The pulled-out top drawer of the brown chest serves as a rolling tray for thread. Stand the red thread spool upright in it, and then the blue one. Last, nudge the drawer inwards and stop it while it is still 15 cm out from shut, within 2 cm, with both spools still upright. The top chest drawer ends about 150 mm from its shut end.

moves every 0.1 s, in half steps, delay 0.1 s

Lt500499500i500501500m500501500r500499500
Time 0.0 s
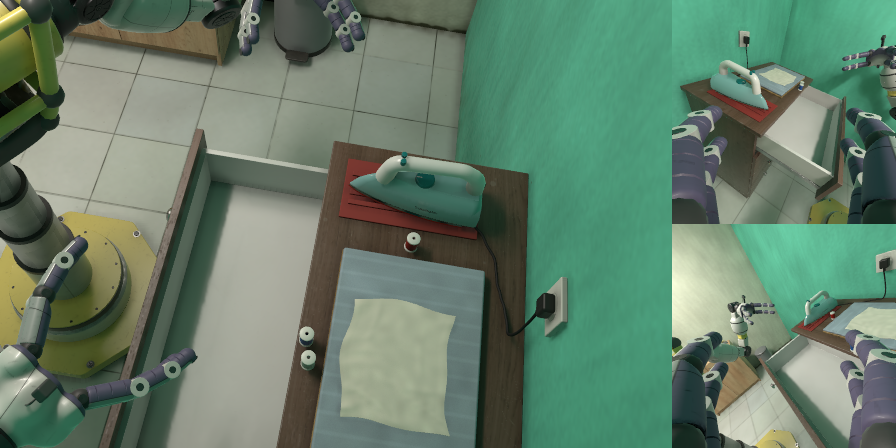C563 R439755334556520580569542441202t529383735i529616735m471616735r471384735e308820279 L504775493522533408407478470202t529617735i529383734m471383734r471617734e443854595

L505498493502500500500t500488500i500512500m500512500r500488500
L512496480504502500500i500512500m500512500r500488500
L521490461508502501500t500490500i500511500m500511500r500489500
L533486442512504501500t500494500i500511500m500511500r500489500
L543480424516504498500t500495500i500511500m500511500r500489500
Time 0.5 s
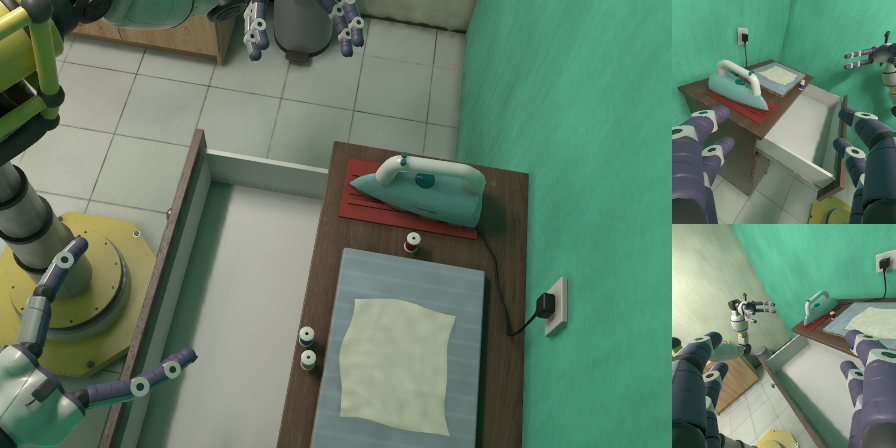C563 R439755334556520580569542441202t529383735i529616735m471616735r471384735e308820279 L507774488520537409407478470180t529603735i529398735m471398735r471602735e447850597

L552478411518506498500t500494500i500511500m500511500r500489500
L550476411518504498500t500493500i500511500m500511500r500489500e574370531
L548476415516504498500t500492500i500511500m500511500r500489500
L545478422514502498500t500492500i500511500m500511500r500489500
L545480424514502496500t500492500i500511500m500511500r500489500
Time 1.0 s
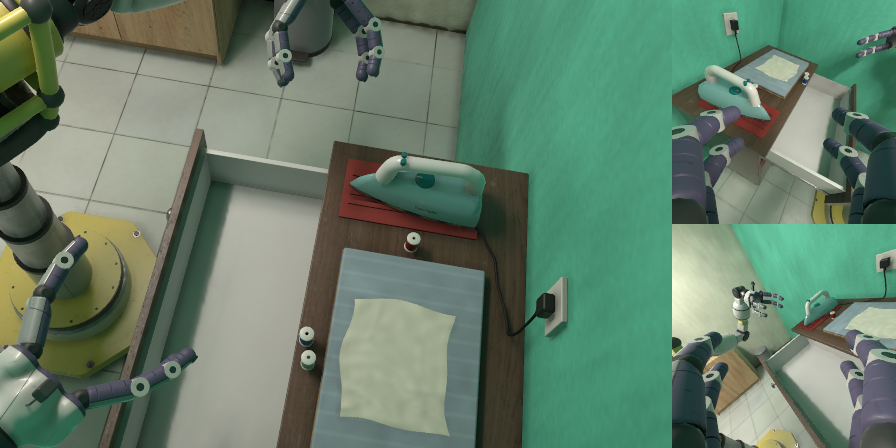C563 R439755334556520580569542441202t529383735i529616735m471616735r471384735e308820279 L520769464514553417405483473147t529590735i529418735m471418735r471582735e470811605

L542482428512502497500t500491500i500511500m500511500r500489500
L536482433510502497500t500491500i500512500m500512500r500488500
L537482439510502497500t500491500i500512500m500512500r500488500
L535484441510502497500t500490500i500512500m500512500r500488500
L535482441510502497500t500490500i500512500m500512500r500488500
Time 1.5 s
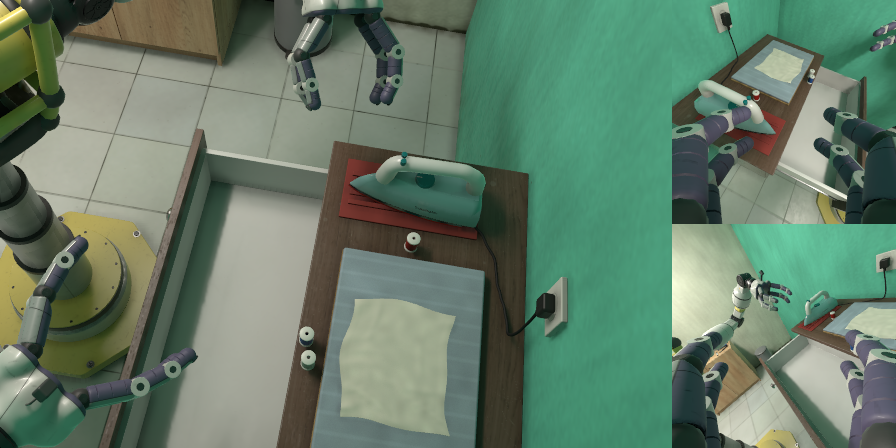C563 R439755334556520580569542441202t529383735i529616735m471616735r471384735e308820279 L528766449511563423404487475117t529577735i529434735m471434735r471566735e478780605

L535484439510500497500t500491500i500512500m500512500r500488500e515364472
L535484439510502497500t500489500i500512500m500512500r500488500e517378460
L536484435510502497500t500489500i500512500m500512500r500488500e519382445
L540482431510502497500t500488500i500512500m500512500r500488500e518380433
L543480424514504498500t500488500i500513500m500513500r500487500e522378415
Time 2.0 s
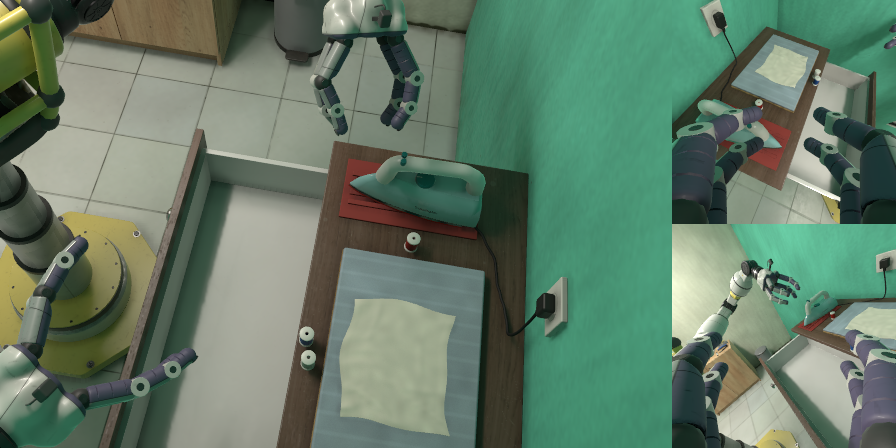C563 R439755334556520580569542441202t529383735i529616735m471616735r471384735e308820279 L537762433509571430403490477081t529559735i529453735m471453735r471547735e482743596

L546484418516504498500t500488500i500512500m500512500r500488500
L552494413516504498500t500487500i500506500m500506500r500494500
L555510411518504496500t500487500i500504500m500504500r500496500
L559528410518504496500t500498499i500503499m500503499r500497499
L556552418520504496500t500493497i500514496m500514496r500486496
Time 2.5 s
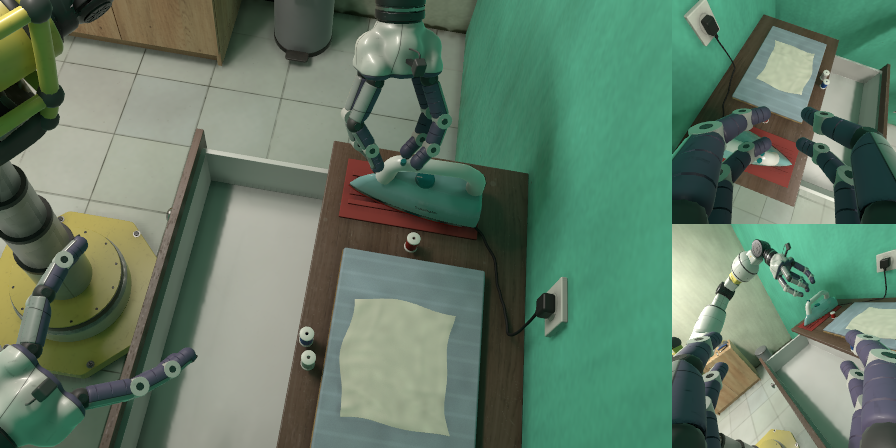C563 R439755334556520580569542441202t529383735i529616735m471616735r471384735e308820279 L549762412505581441402494482047t529539735i529466735m471466735r471534735e488714568

L551574437518504496500t500497499i500502499m500502499r500498499
L544588452518504496500t500489498i500511497m500511497r500489497
L538598467518504496500t500483496i500519493m500519493r500481493
L533596476518504496500t500503502i500494502m500494502r500506502e522514431
L528588482516502496500t500507503i500485504m500485504r500515504e519518443
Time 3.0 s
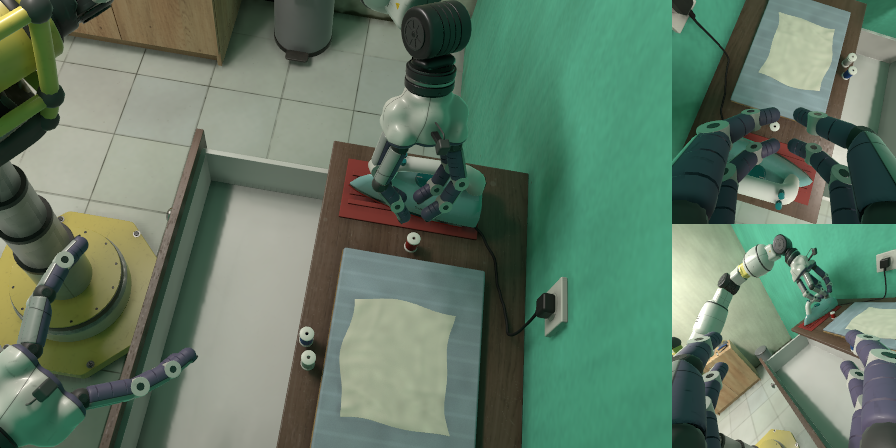C563 R439755334556520580569542441202t529383735i529616735m471616735r471384735e308820279 L560783399503590456401497487014t529524731i529485729m471485729r471515729e495708538

L523574487514502496500t500508503i500483505m500483505
L515552488510502497500
L509532493506502497500r500502501
L505516495
L504510500502500498500
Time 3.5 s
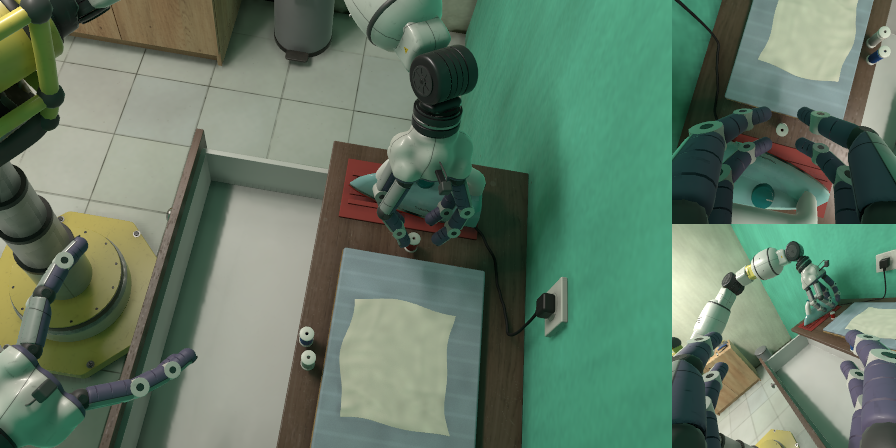C563 R439755334556520580569542441202t529383735i529616735m471616735r471384735e308820279 L565798396503594465401499490042t529534735i529466734m471466734r471534735e499712524

L502504500
hold
hold
hold
L501510494
L503522488
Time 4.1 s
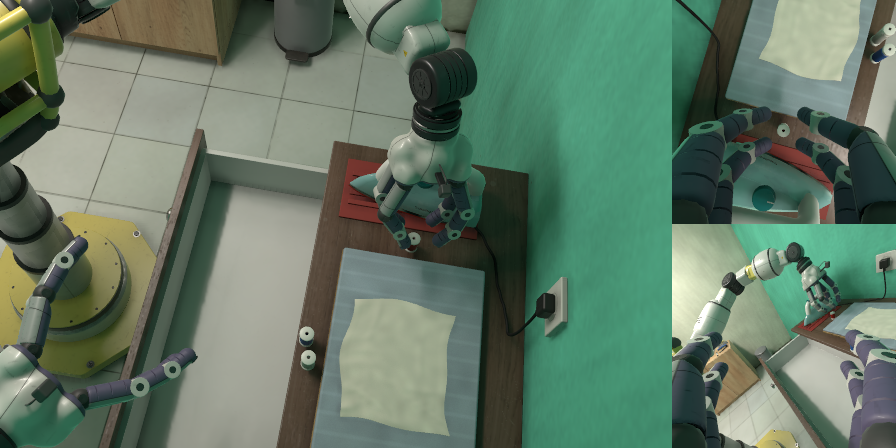C563 R439755334556520580569542441202t529383735i529616735m471616735r471384735e308820279 L565798396504594465401500490042t529534735i529466734m471466734r471534735e498712524

L502540484
L502548482
L502546484
L503538488
L501526494
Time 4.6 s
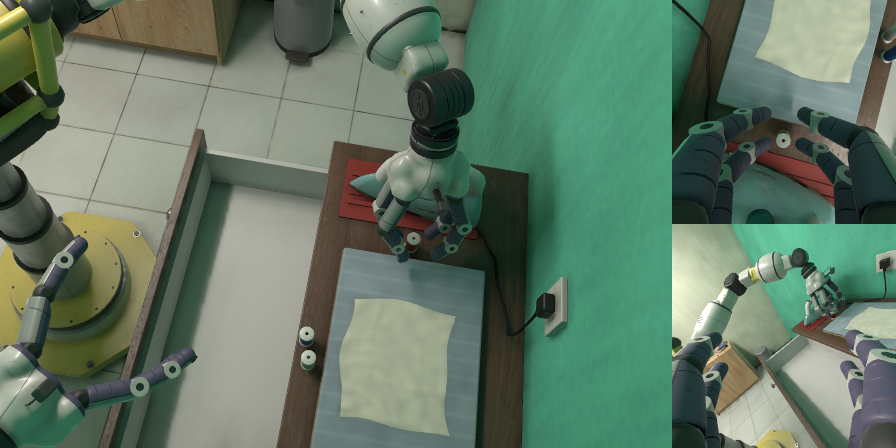C563 R439755334556520580569542441202t529383735i529616735m471616735r471384735e308820279 L565808392503594466401500490042t529534735i529466734m471466734r471534735e500715520

L498520496
L500510498
hold
hold
hold
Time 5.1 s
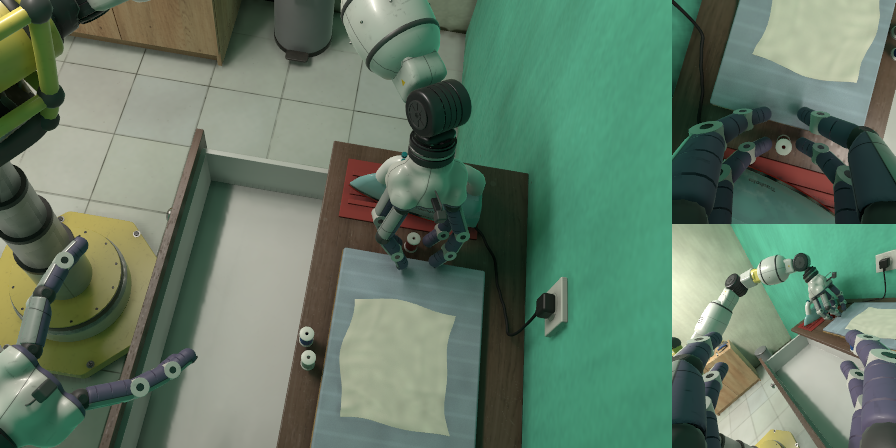C563 R439755334556520580569542441202t529383735i529616735m471616735r471384735e308820279 L566812391503594465401500490042t529534735i529466734m471466734r471534735e501716519

L500502500t500495500i500505500m500505500r500495500
L502504502
L502504502t500495500i500505500m500505500r500495500
L500504500t500495500i500505500m500505500r500495500
Lt500495500i500505500m500505500r500495500
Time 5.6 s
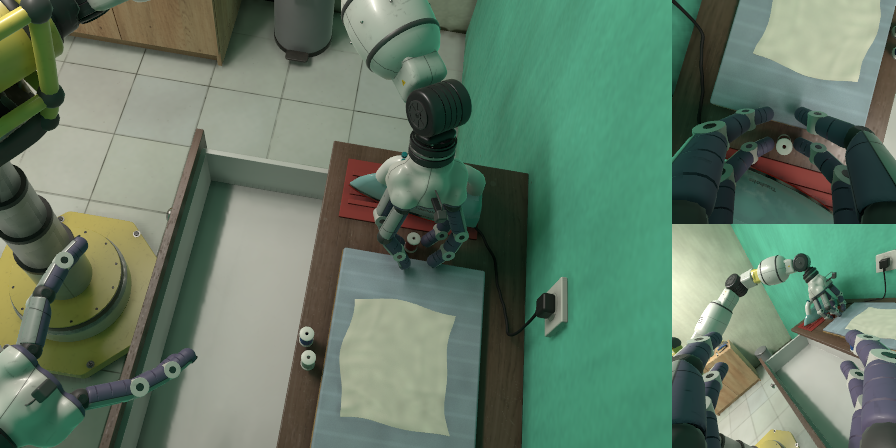C563 R439755334556520580569542441202t529383735i529616735m471616735r471384735e308820279 L566813391503594465401500490031t529528735i529472734m471472734r471529735e501717519

L500502500t500495500i500505500m500505500r500495500
Lt500495500i500505500m500505500r500495500
L500502500t500495500i500505500m500505500r500495500
Lt500495500i500505500m500505500r500495500
Lt500495500i500505500m500505500r500495500
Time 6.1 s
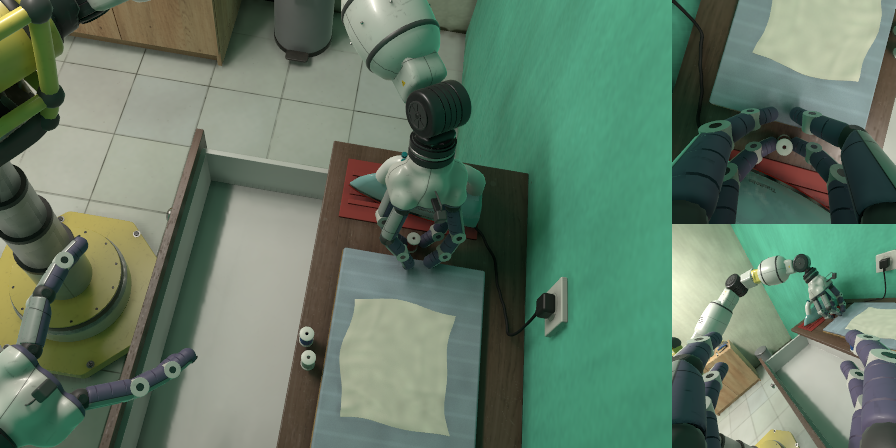C563 R439755334556520580569542441202t529383735i529616735m471616735r471384735e308820279 L566813391504594465401500490016t529520734i529479734m471479734r471522735e501717519

Lt500495500i500505500m500499500r500499500
Lt500495500i500505500m500499499
Lt500495500i500505500m500500499
L500498500t500495500i500505500
L500490502i500505500m500500501
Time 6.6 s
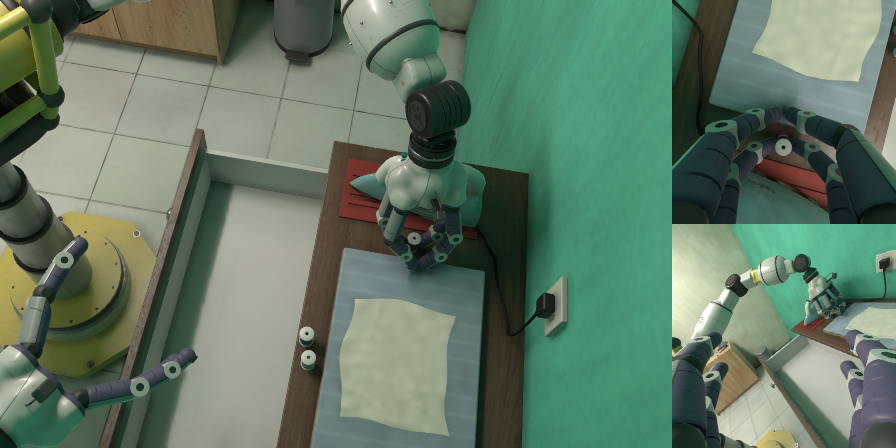C563 R439755334556520580569542441202t529383735i529616735m471616735r471384735e308820279 L566813391504594465401500490000t529512735i529486735m471479734r471520735e501717519

L500480504t500499499i500503498m500503499r500495498
L499464506t500499499i500503498m500504499r500494498
L497454510t500496498i500504498m500506498r500493498
L498448516
L498450520t500497499
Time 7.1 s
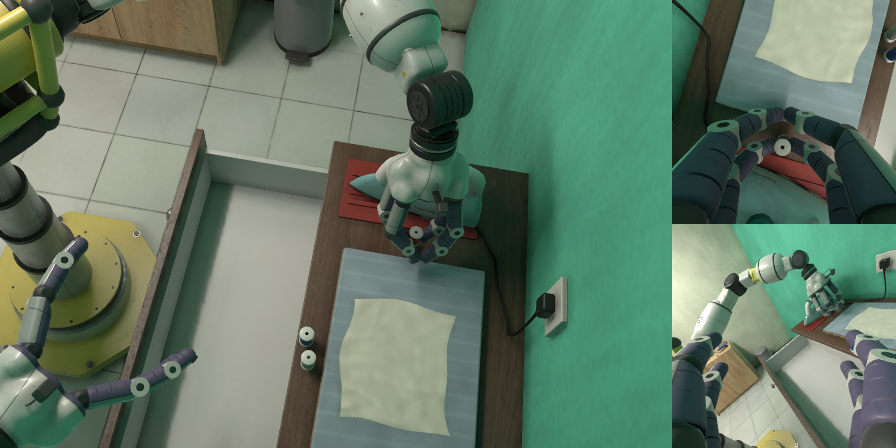C563 R439755334556520580569542441202t529383735i529616735m471616735r471384735e308820279 L565807392504594465401500490000t529511734i529488734m471479735r471518734e500714521

L498462518
L499476512
L501490506
L500498502
hold
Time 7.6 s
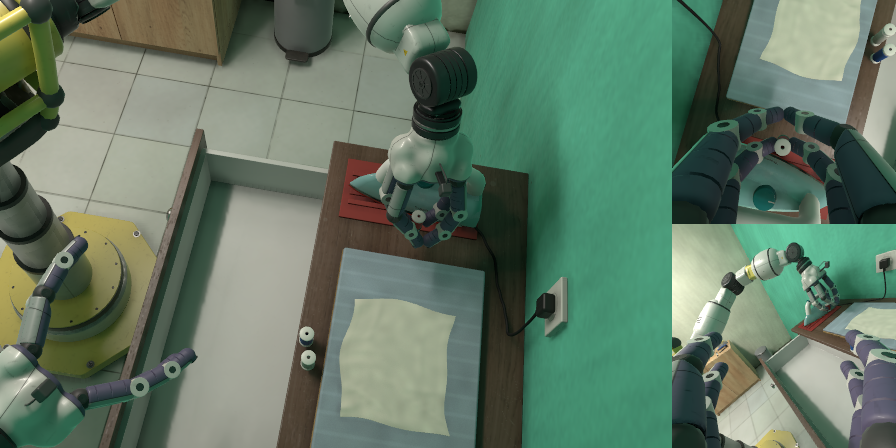C563 R439755334556520580569542441202t529383735i529616735m471616735r471384735e308820279 L565798396504594465401500490000t529510734i529488734m471479735r471518735e498711524

hold
L486500498
L471500497t500498499
L447500498
L427498499e488484534
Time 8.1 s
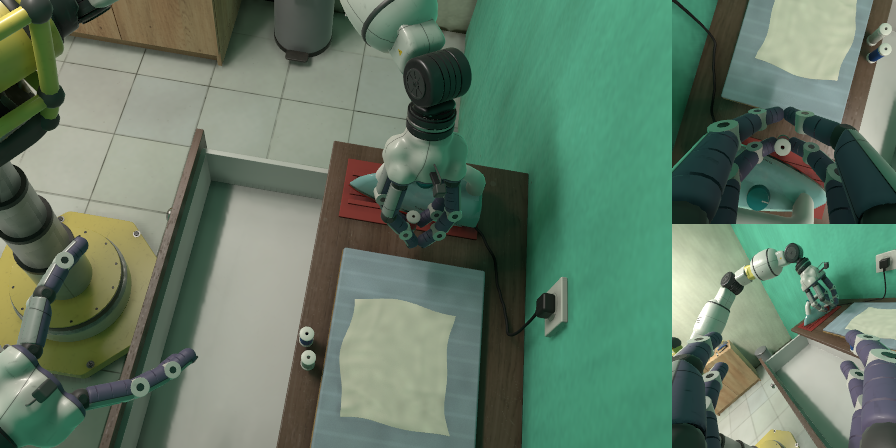C563 R439755334556520580569542441202t529383735i529616735m471616735r471384735e308820279 L561798396504594465401500490000t529510734i529488734m471479735r471518735e498710525

L407500499500500500500
L395500499
L391500497i500503499
L389500498
L389504498t500498499
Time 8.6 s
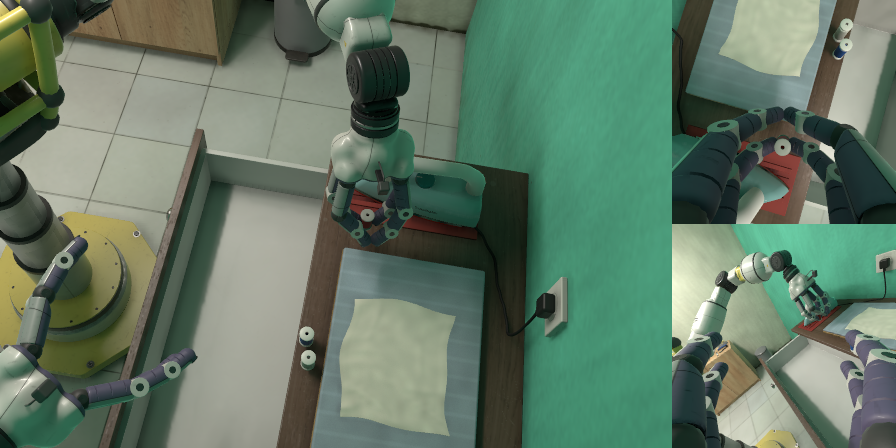C563 R439755334556520580569542441202t529383735i529616735m471616735r471384735e308820279 L537798396505593465401502489000t529510734i529488734m471479735r471518735e493704534

L391510499
L393522499
L397534499
L403552498
L409564497e499498490
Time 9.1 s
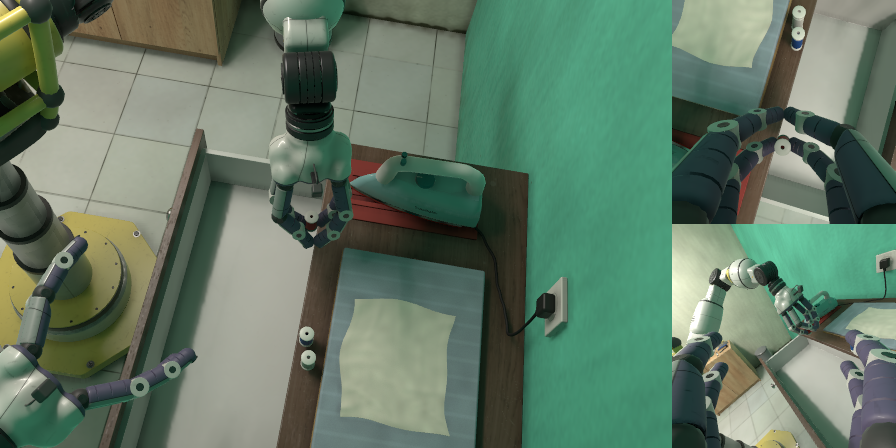C563 R439755334556520580569542441202t529383735i529616735m471616735r471384735e308820279 L509804396505594465401502489000t529510734i529488734m471479735r471518735e487697538

L423576497e517520490
L434586500e529536490
L442594501e530538484
L445596499e536550481
L447596498e533544474
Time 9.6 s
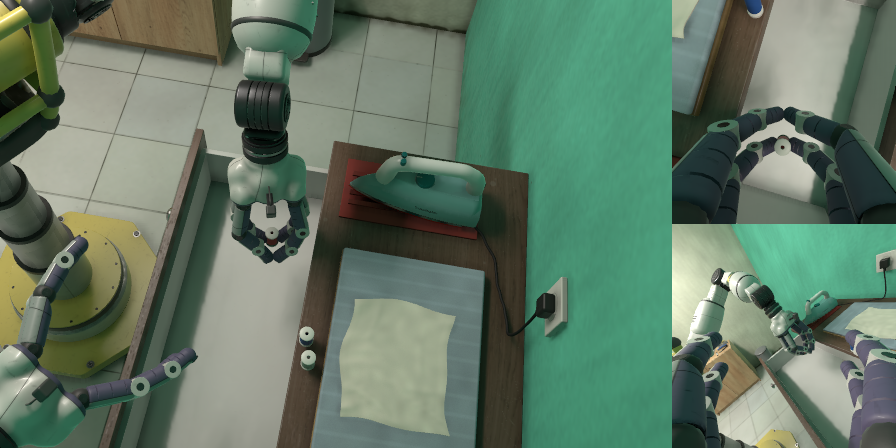C563 R439755334556520580569542441202t529383735i529616735m471616735r471384735e308820279 L491825396505594466401501489000t529510734i529488734m471479735r471518735e490699534

L452598500e524530463
L458596499e528540464
L466596500e537558471
L482586500e531554474
L492570501t500499499e519534477
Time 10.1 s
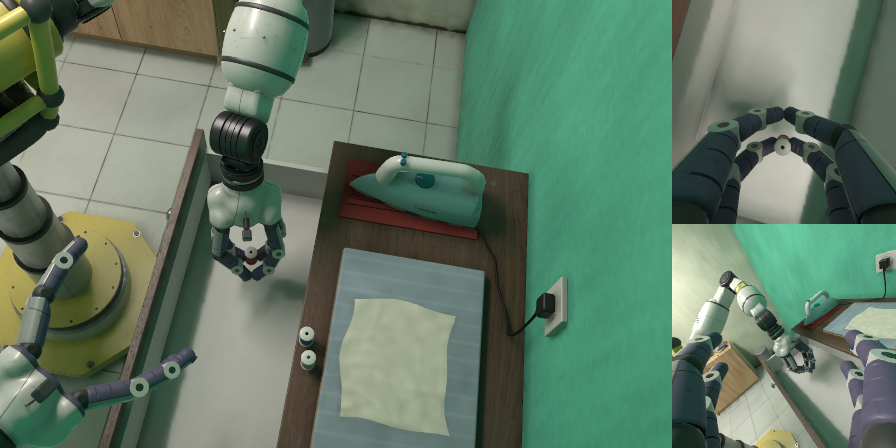C563 R439755334556520580569542441202t529383735i529616735m471616735r471384735e308820279 L480849396504594466401501489000t529510734i529488734m471479735r471518735e497709525

L496548499e514524484
L502532500
L504516500t500498499
hold
hold
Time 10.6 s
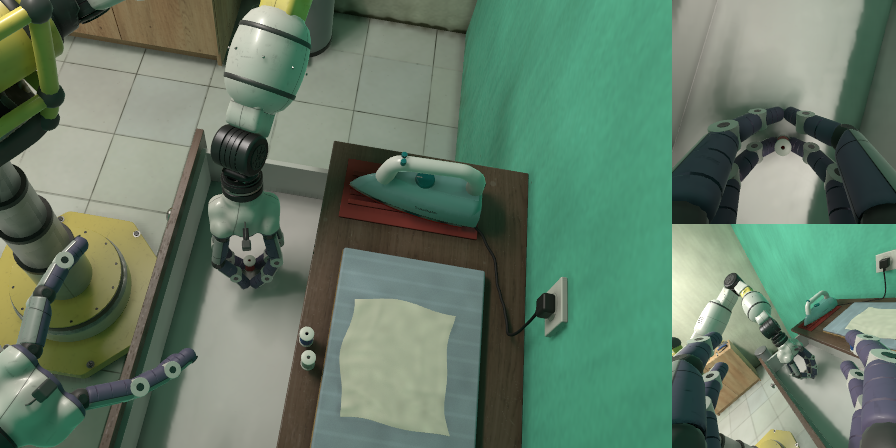C563 R439755334556520580569542441202t529383735i529616735m471616735r471384735e308820279 L479859396504594465401500490000t529511734i529488734m471479735r471518735e500715520

hold
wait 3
Lt500500499i500500499m500504499r500497499
Lt500510500i500491500m500497499r500504499
Lt500520501i500481501m500490500r500513500
Lt500521501i500479501m500488500r500515500
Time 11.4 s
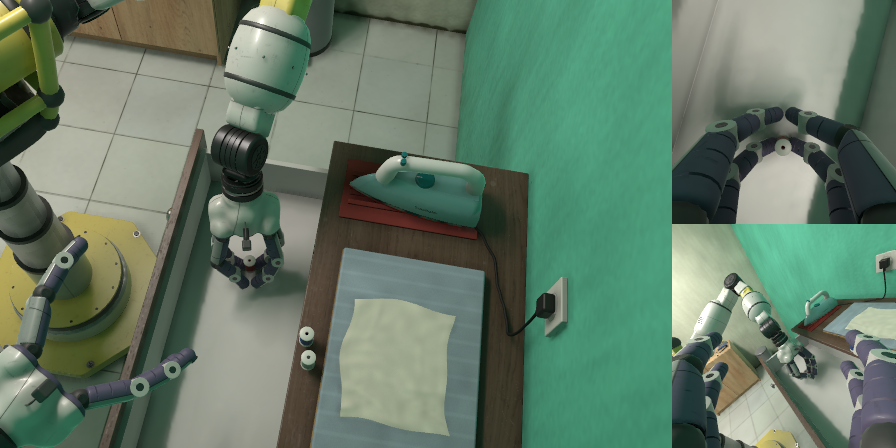C563 R439755334556520580569542441202t529383735i529616735m471616735r471384735e308820279 L479859396504594465401500490008t529517734i529483734m471478734r471520734e500715520

hold
Lt500504500
Li500498500m500498500
Li500501500
Li500501500
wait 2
R506504501498504502500t500512500i500488500m500488500r500512500 L500488500
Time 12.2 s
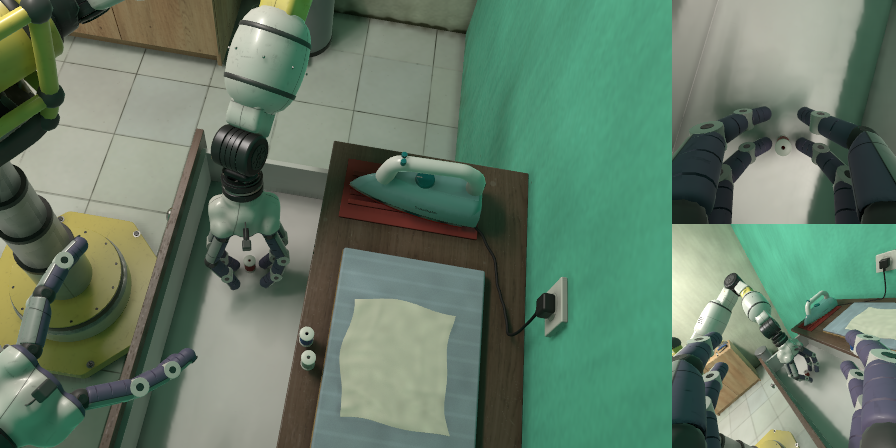C563 R439755334556520580569542441202t529383735i529616735m471616735r471384735e308820279 L479859396504594465401500490042t529534735i529467735m471466735r471534734e500715520

R515508504497508504500 L500474500
R525514507493514509500t500510499i500489499m500489499r500511499 L500448500
R535520510491520511500t500506499i500490499m500490499r500510499 L500430500
R546522512490526513500t500505500i500489500m500489500r500511500 L500410500
R552528514488530516500t500506500i500488500m500488500r500512500 L500400500e479470541
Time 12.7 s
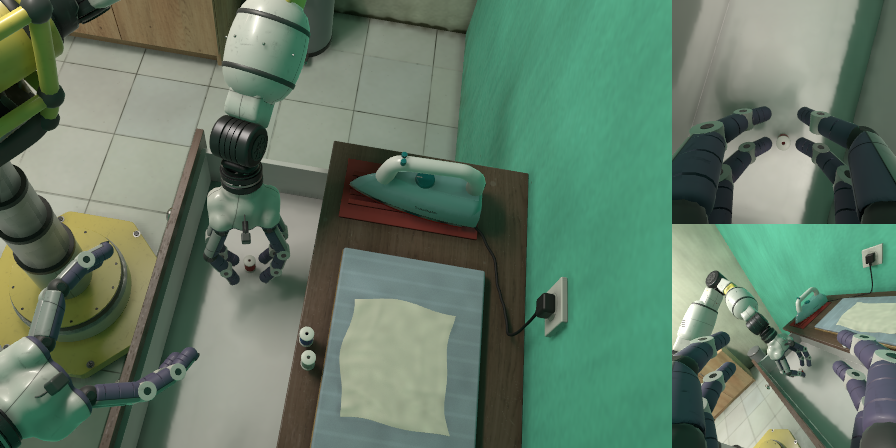C563 R445758335562526574561544434177t529398734i529600734m471600734r471400734e307818277 L479849396504594465401500489042t529534735i529467735m471466735r471534734e498711525

R554528513488530516500t500508500i500488500m500488500r500512500 L500394500e479474539
R554528512486532516500t500508500i500488500m500488500r500512500 L498394502e478474537
R554528512486532516500t500508500i500488500m500488500r500512500 L489396509e477474541
R554528513486532516500t500509500i500488500m500488500r500512500 L479398523e474476550
R554530515486530516500t500509500i500488500m500488500r500512500 L467412542e473482560
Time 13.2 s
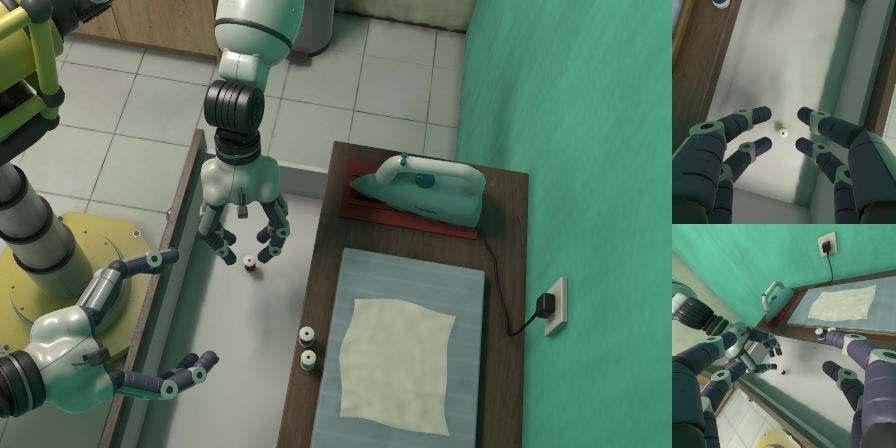C563 R460767337574545551532543416142t529411734i529579734m471579734r471421734e312805275 L478820397504594465401500489042t529534735i529467735m471466735r471534734e491702539

R556530515486532518500t500510500i500488500m500488500r500512500 L456422554
R556526515486530516500t500510500i500488500m500488500r500512500 L450444565
R558528515486532516500t500510500i500488500m500488500r500512500 L446458567
R558530515486532518500t500510500i500488500m500488500r500512500 L451472560
R559530517486532518500t500511500i500488500m500488500r500512500 L460482551
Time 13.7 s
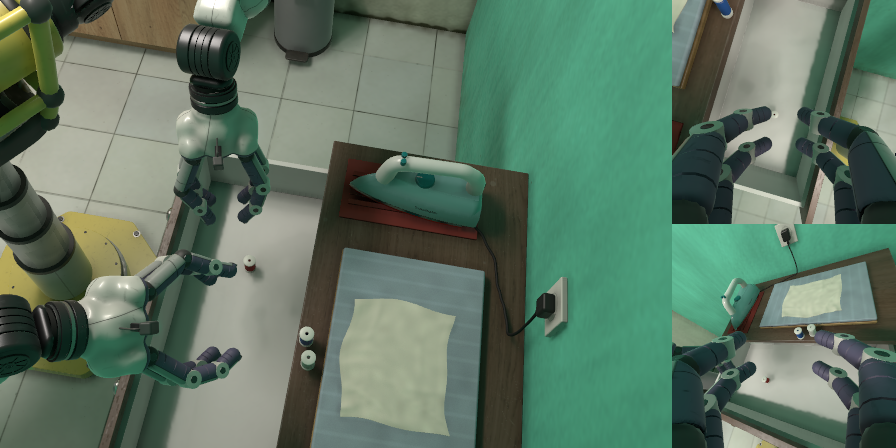C563 R474775339576559528505537407110t529426734i529562734m471562734r471438734e322794277 L467804411505593464401501489042t529534735i529467735m471466735r471534734e485700554

R558530515486530516500t500512500i500488500m500488500r500512500 L470490536
R560530515486530516500t500512500i500488500m500488500r500512500 L479494525
R558528515486532516500t500512500i500488500m500488500r500512500 L492498513
R559530517484532518500t500512500i500488500m500488500r500512500 L497500504
R559530517484532518500t500512500i500495500m500495500r500505500e586452576
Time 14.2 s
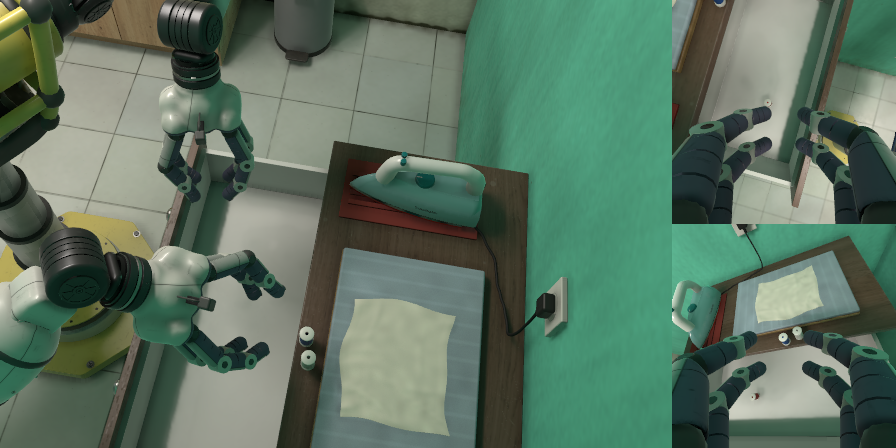C563 R489784341569572501475526407072t529445734i529543734m471543734r471457734e342780287 L461801419505594465401501489042t529534735i529467735m471466735r471534734e483701562

R562530516486532516500t500512500i500495500m500495500r500505500 Le506508501
R560530515486530516500t500512500i500496500m500496500r500504500
R558532515486530516500t500502499i500495499m500495499r500505499
R554524513485526512500t500509497i500483495m500483495r500517495
R542520513487522510500t500503499i500496499m500496499r500504499
